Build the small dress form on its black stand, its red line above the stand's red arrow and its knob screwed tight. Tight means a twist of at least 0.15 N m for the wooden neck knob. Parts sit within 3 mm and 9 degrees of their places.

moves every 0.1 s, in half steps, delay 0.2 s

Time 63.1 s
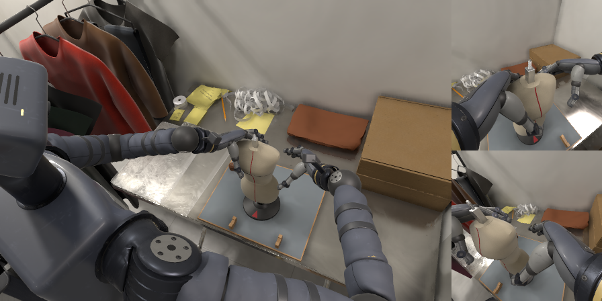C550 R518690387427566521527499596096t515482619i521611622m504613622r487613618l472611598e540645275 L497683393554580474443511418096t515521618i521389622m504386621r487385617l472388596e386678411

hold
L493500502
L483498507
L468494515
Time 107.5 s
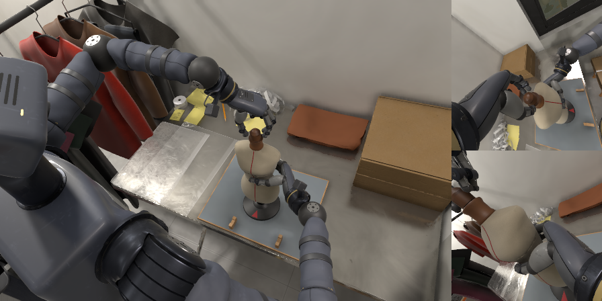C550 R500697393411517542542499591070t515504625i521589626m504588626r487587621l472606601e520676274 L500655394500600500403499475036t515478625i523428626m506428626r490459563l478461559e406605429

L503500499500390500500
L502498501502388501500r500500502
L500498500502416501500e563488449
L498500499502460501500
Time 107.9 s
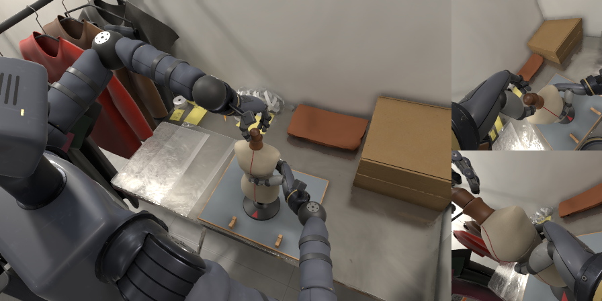C550 R500697393411517542542499591070t515504625i521589626m504588626r487587621l472606601e520676274 L500655394501600500449500414036t515478625i523428626m506428626r490459565l478461559e420600419

L496500501499488502500
L496500501
hold
hold
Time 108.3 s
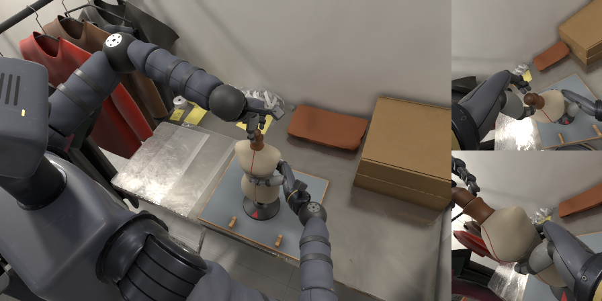C550 R500697393411517542542499591070t515504625i521589626m504588626r487587621l472606601e520676274 L500655394500600500465500406036t515478625i523428626m506428626r490459566l478461559e424599416

hold
hold
hold
L498502499
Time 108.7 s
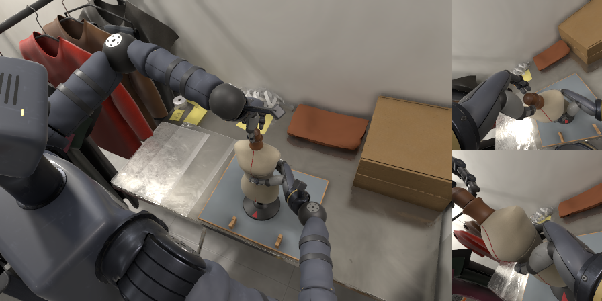C550 R500697393411517542542499591070t515504625i521589626m504588626r487587621l472606601e520676274 L500655394500600500465500406036t515478625i523428626m506428626r490459566l478461559e424599416

L498502499
hold
hold
hold
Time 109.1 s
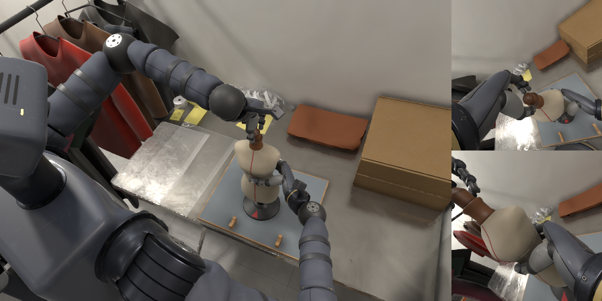C550 R500697393411517542542499591070t515504625i521589626m504588626r487587621l472606601e520676274 L500656394500600500465500406036t515478625i523428626m506428626r490459566l478461559e424599416

Lt500495500i500504500m500503500
Lt500493500i500506500m500506500
L498500499t500493500i500506500
Lt500493500i500507500m500506500
Lt500499499i500506499m500506499
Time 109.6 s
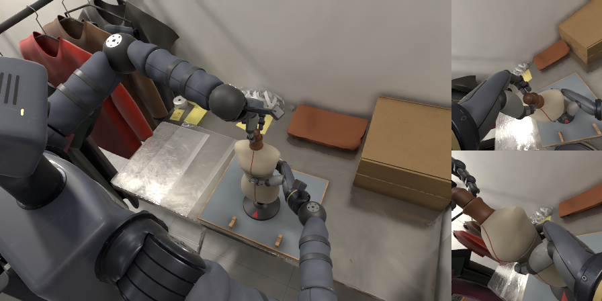C550 R500697393411517542542499591070t515504625i521589626m504588626r487587621l472606601e520676274 L500656394500600500465500406027t515474625i523432626m506432626r490459566l478461559e424599416

Lt500495498i500503499m500502499
Lt501483495i499507498m500506497r500500498l501500499
Lt503472491i499510497m499509496r500500497l501500497
Lt503469488i498514495m499513494
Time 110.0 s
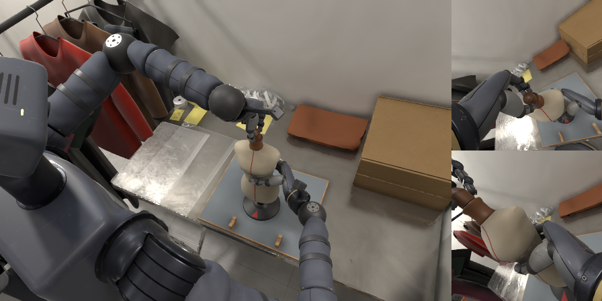C550 R500697393411517542542499591070t515504625i521589626m504588626r487587621l472606601e520676274 L500656394500600500465500406023t515473625i524436626m506435625r490459566l478461559e424599416

Rt500519499 Lr500500497
Lt503471489i497515495m500514494r500500497l501500498
L498498499500506500500l501500498
L498500499500516500500i498515495r500500497l500500498
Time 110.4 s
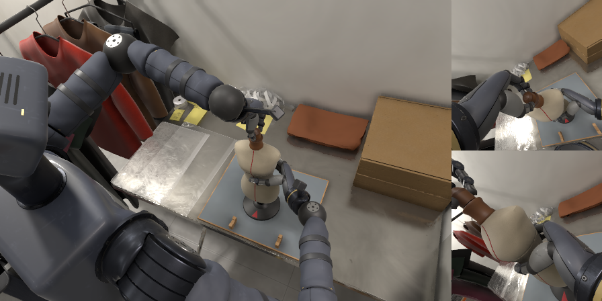C550 R500697393411517542542500591070t515504625i521589626m504588626r487587621l472606601e520676274 L500656394500600500465500406020t515470624i524435625m506435625r490460562l479461556e424599416

L500500500500550500500l500500498
L499500502500588500500
L497500501500608500500r500499497l500499498e420518558
L495500503499612497500
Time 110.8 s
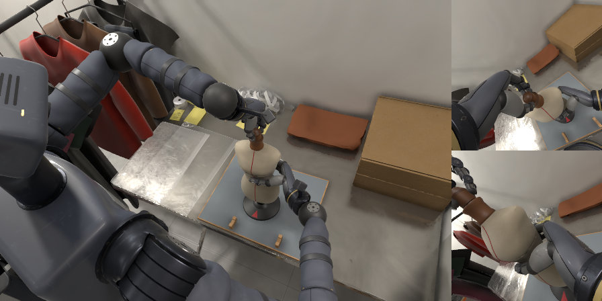C550 R500697393411517542542499591070t515504624i521589626m504588626r487587621l472606601e520676274 L500656393499600500435499424020t515470624i524436625m507435625r490460560l479461554e417601422

L497500501499606497500e435518538
L500500500501596498500
L503500499501590498500r500499499l500499499
L503500499498586499500
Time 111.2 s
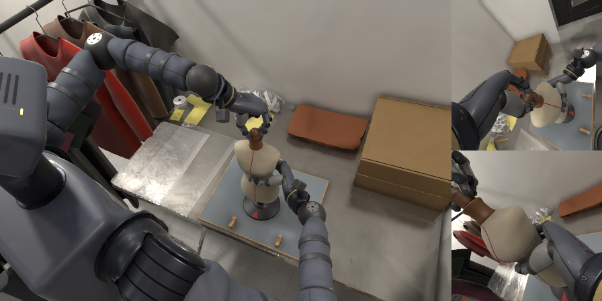C550 R500697393411517542542500591070t515504624i521589626m504588626r487587621l472606601e520676274 L499656394499600500401500490020t515470624i524436625m507435625r490459557l479460552e404605430

L502498501498584499500
L499498502500588500500r499499499l500499499e523564495
L500500500501594498500
L501500498501600498500
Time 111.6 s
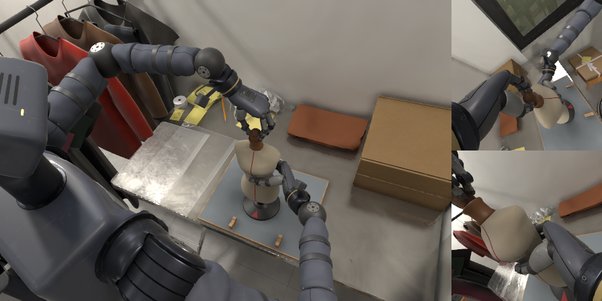C550 R500697393411517542542500591070t514504624i521589626m504588626r487587621l472606601e520676273 L499656394499600500414499550020t515470624i524436625m507435625r490458557l478459551e405615431

L501500498500608500500
L501498498500600500500
L501498498500560500500
L499498497
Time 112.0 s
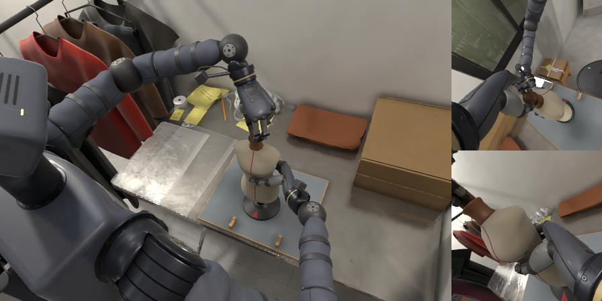C550 R500697393411517542542500591070t514504624i521589626m504588626r487587621l472606601e520676273 L500656394500600499470500595020t515470624i524436625m507435625r490457556l478458551e419622423

hold
Rt502519499i500490500m500494499
hold
hold
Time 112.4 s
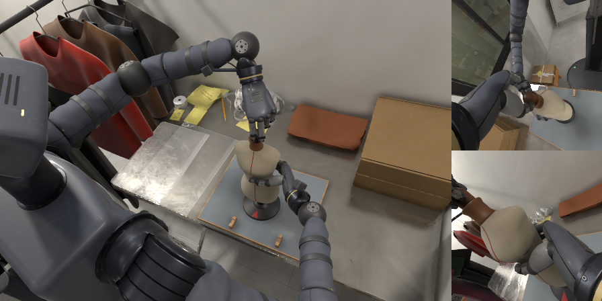C550 R500697393411517542542499591070t514504624i521589626m504588626r487587621l472606601e520676273 L499656394499600500478500598020t515470624i524436625m507435625r490457556l478458551e421622421

L503498499t503472489
Lt502479493i498511496m499510496
hold
hold
